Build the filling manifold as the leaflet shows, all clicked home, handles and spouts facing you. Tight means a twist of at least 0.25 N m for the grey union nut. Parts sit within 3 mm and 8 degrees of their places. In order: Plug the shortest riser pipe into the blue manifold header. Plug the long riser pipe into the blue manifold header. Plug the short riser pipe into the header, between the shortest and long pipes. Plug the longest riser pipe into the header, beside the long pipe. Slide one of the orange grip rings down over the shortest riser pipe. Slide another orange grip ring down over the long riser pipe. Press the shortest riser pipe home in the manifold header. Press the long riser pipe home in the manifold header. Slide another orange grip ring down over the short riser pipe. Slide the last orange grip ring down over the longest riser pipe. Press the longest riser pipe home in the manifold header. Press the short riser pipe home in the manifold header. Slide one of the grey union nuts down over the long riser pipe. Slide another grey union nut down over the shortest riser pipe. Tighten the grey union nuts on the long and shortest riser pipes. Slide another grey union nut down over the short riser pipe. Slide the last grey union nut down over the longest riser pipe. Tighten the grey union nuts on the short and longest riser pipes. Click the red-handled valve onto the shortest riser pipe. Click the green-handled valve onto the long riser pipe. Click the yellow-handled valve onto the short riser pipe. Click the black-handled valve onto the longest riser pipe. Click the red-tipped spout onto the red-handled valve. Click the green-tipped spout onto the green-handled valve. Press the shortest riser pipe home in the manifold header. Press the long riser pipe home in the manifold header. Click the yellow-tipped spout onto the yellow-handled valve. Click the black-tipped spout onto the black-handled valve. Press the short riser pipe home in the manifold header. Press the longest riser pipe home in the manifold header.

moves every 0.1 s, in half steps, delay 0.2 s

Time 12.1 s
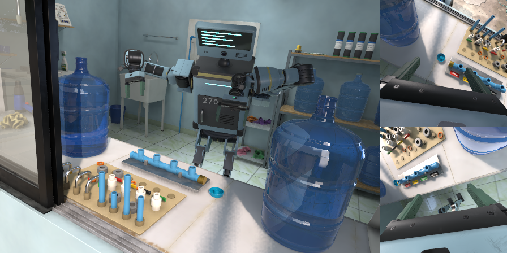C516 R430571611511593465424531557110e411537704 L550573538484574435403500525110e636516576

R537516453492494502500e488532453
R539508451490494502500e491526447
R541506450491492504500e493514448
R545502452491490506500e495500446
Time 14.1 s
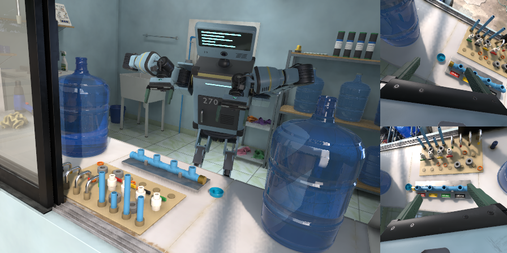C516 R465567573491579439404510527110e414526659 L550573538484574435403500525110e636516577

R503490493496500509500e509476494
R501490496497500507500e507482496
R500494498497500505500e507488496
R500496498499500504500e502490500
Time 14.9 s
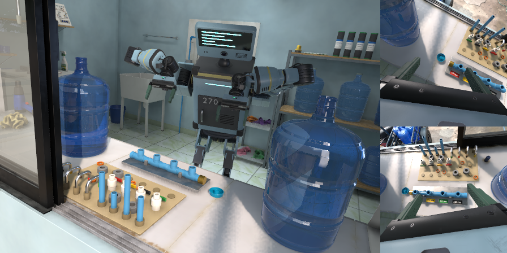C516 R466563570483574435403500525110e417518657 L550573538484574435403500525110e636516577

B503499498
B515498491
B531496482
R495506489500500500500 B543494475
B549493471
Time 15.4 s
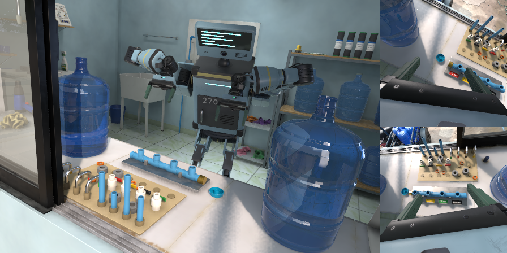C516 R464562570482574435404500526110e416519656 L548572537483574435403500526110e633516573

B546494473
B536495478
R504494507 B521497487
B509499494
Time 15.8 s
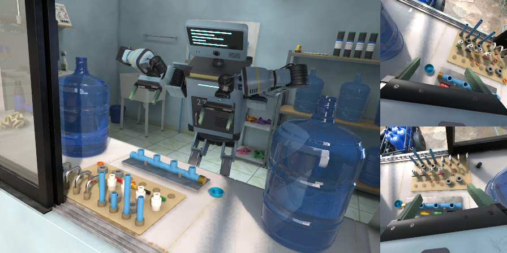C516 R446564557477574437406500534110e406519649 L527574517478575437406500534110e616516549

B512499492
B527498484
B542496476
B552495471
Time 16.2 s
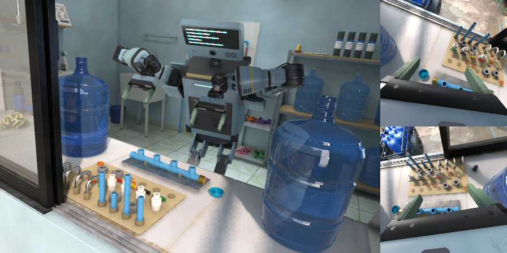C516 R440562556475574438407500537110e402519647 L520572513475574437407500537110e609516540

B555495469
B549495472
B539496477
B524498486
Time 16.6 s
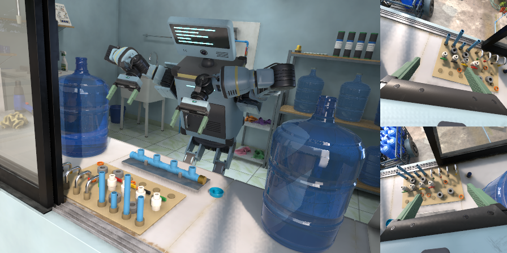C516 R421563544470574440411500545110e392519640 L498573495471575440410500545110e589516516

B509499494
hold
hold
hold
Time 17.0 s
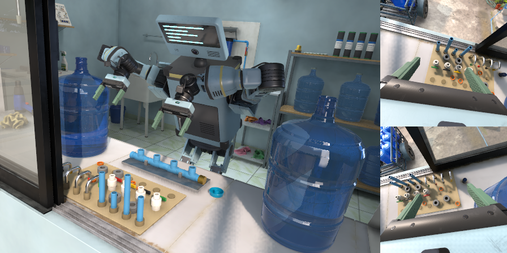C516 R410564540467575442413500549110e386519637 L484574487468575442413500549110e577516503

hold
hold
hold
hold
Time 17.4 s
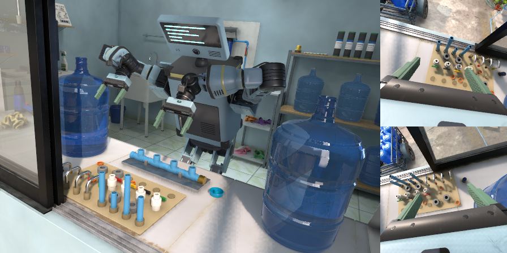C516 R411563541467574442413500549110e386519637 L485573488468574442413500549110e577516504

hold
hold
L491510496500500500460
L482524491500500500460
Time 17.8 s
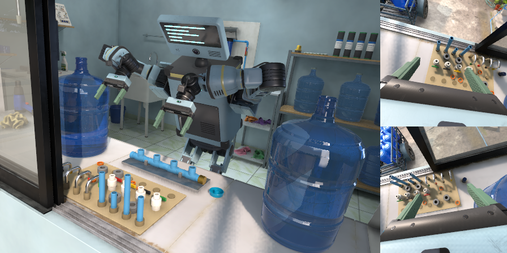C516 R411563541467574442413500549110e386519637 L485573488467574441413500549110e577516504

L469542482500500500460
L456556475500500500460
L448568473500500500472e445536492
L444572473e441538494
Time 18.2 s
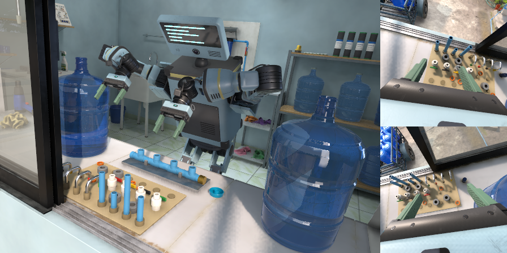C516 R411563541467574442413500549110e386519637 L481578486468574442413500549071e573519502

L443574471e438548498
L443574471e442550500
L443572468e440548506
L444576470
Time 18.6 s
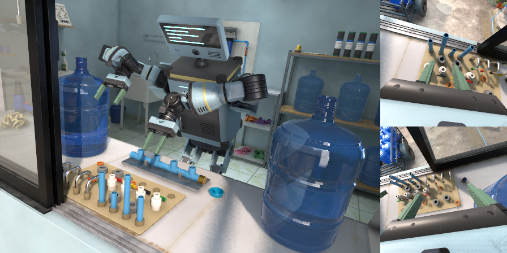C516 R411563541467574442413500549110e386519637 L469594480468575442413500549043e560528501

L445572472
L451572473
L463564481
L476552488e469536514
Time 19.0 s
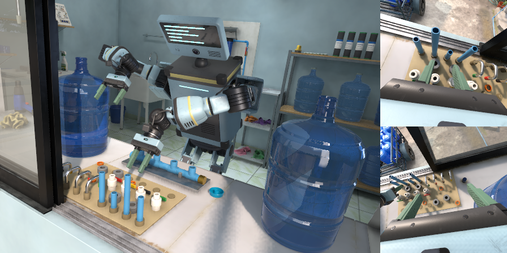C516 R411563541467574442413500549110e386519637 L456611473468575442413500549043e546540503

L486536494e480520510
L496520497
hold
hold
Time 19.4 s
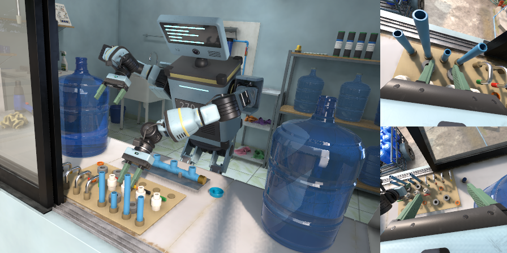C516 R411563541467574442413500549110e386519637 L450622470468575442413500549043e539549506

L500500500
hold
hold
L494506492
L486512482
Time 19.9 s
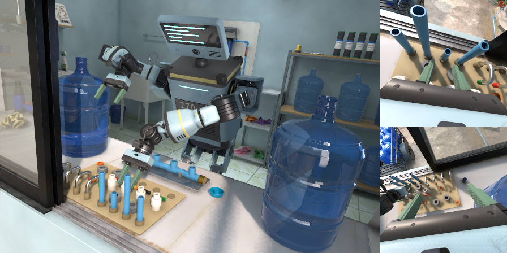C516 R411563541467574442413500549110e386519637 L450623470467574442413500549043e539550506

L478520473
L471524465
L475524463
L481518467
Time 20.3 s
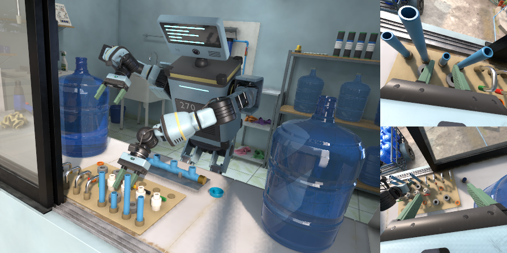C516 R411563541467574442413500549110e386519637 L446627465467575442413500549043e536553508

L486514476
L490510485
L495504491
hold
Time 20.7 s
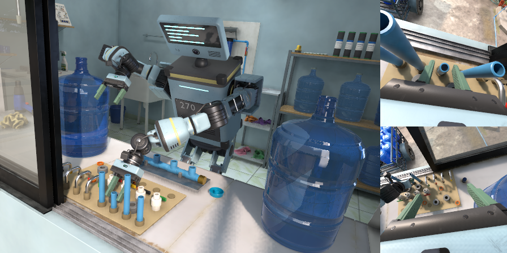C516 R411563541467574442413500549110e386519637 L442631459468575442413500549043e529560513

hold
L500500500500500500460
L502500499500500500460
L500500500500500500466
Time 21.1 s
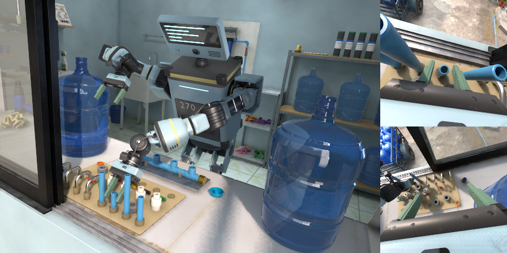C516 R411563541467574442413500549110e386519637 L442631458467575442413500549041e528561514

hold
hold
hold
R506500486500500500460 L500490500
R513500469500500500460 L501480502
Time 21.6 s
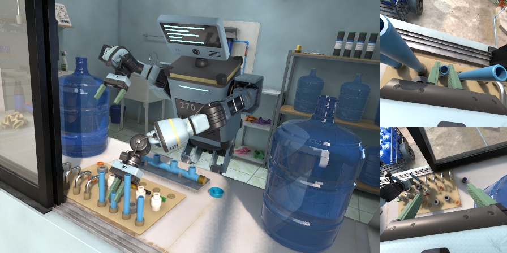C516 R411563541467574442413500549110e386519637 L442631458467575442413500549020e528561514

R523500444500500500460 L502464504e510468488
R532500421500500500460 L506450508e516456483
R538498411500500500467 L514436522e529444477
R541500408 L523428531e540438473
